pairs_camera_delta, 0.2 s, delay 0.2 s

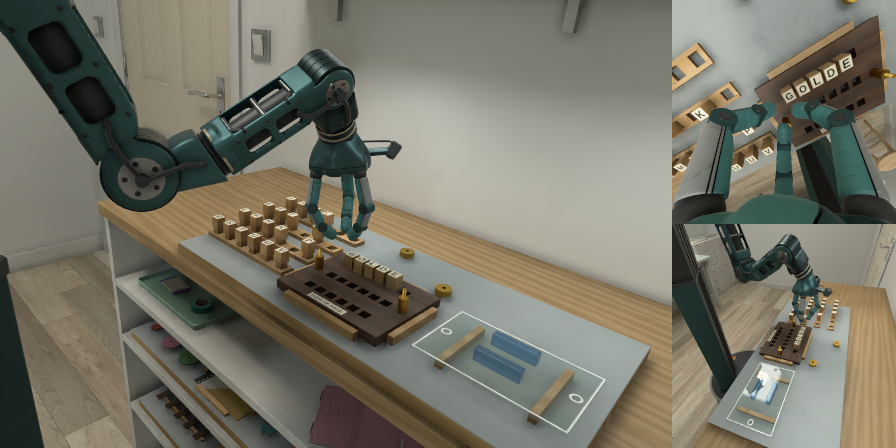R 12 8 780, 5 96 28, -23 29 -93, 22, tips 0 -20 152, 17 10 152, -17 10 152. Base. Camera 402, 6 -93 -37

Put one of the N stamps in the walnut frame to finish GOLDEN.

position x=-78 y=-28 z=+60 rotation rx=-0.4 ry=+1.0 rz=-0.3 grip=+2 thumb thumb_x=+0 thumb_y=-1 thumb_z=+0 index index_x=+1 index_y=+0 index_z=+1 middle middle_x=-1 middle_y=+1 middle_z=+1 | base forward=+0 left=+0 turn_left=+0.0
